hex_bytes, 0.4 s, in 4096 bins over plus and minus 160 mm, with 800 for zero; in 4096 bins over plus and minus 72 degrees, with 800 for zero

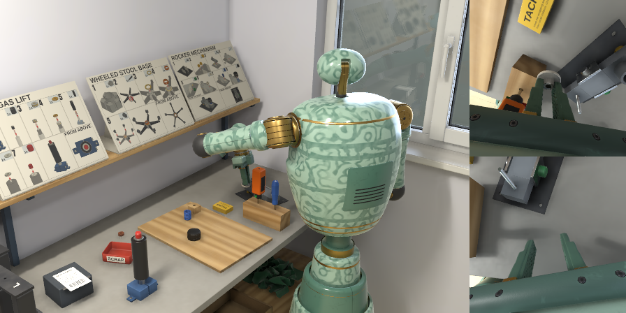R 316 1070 2203, -47 86 19, 39 0 92, 40. L 53 1033 2162, 17 97 -16, 43 7 90, 15. Base. Camera 1164, 0 39 92, 100 0 0

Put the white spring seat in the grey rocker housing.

800800800800800800A20519B8985D851761A74EE1800800800
